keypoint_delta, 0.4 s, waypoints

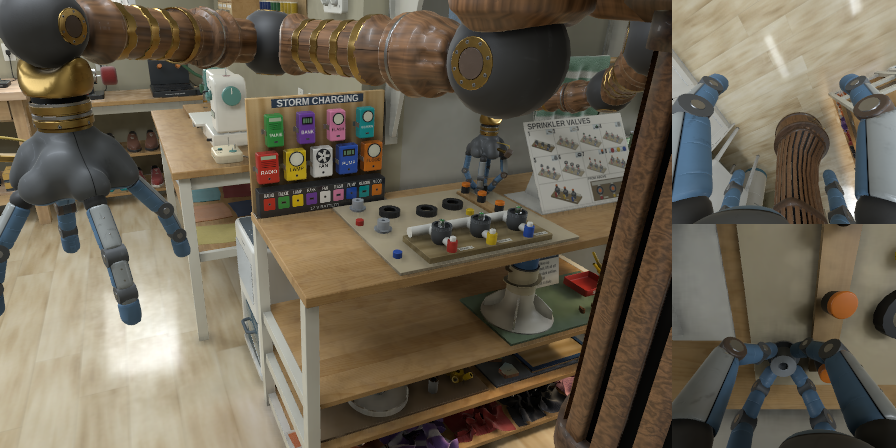R 506 599 1667, 0 100 0, -92 0 40, 33, tips 0 -27 179, 26 0 179, 0 26 179, -27 0 179. L -293 312 551, 0 100 0, -65 1 76, 195, tips 0 110 179, 110 0 179, 0 -110 179, -110 0 179. Camera 639, 0 41 91, 100 0 0

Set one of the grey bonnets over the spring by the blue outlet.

R500489499484500506515500493t500510496i487500494m500489495r510500496 L500500501
